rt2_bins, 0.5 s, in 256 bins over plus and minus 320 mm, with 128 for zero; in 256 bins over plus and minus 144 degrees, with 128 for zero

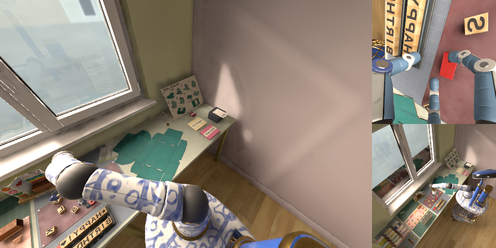R 480 299 815, -47 14 -87, 83 -26 -49, 54, tips 0 -34 147, 30 17 146, -32 19 146. Base. Head -46 44. Camera -2 92 1537, 50 -52 -69, -72 -69 0

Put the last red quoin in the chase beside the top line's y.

0 132 131 125 121 111 82 178 128 130 128 126 127 128 130 127 128 128 128 128 128 128
